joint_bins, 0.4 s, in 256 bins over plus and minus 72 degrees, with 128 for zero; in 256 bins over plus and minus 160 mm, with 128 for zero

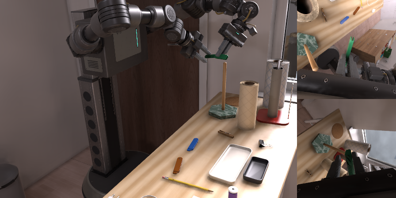R joints 115 24 -104 114 -38 -8 21, 553 20 1063, 41 63 -66, 13 68 72, 30. L joints 112 -9 -135 29 -53 92 -63, 628 -8 1085, -34 -54 -77, -51 -58 64, 7. Torso joints 662. Camera 1062 -1145 1409, -54 75 -39, 83 56 -7

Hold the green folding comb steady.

128 131 121 136 130 115 81 70 128 128 128 128 128 128 128 0 128
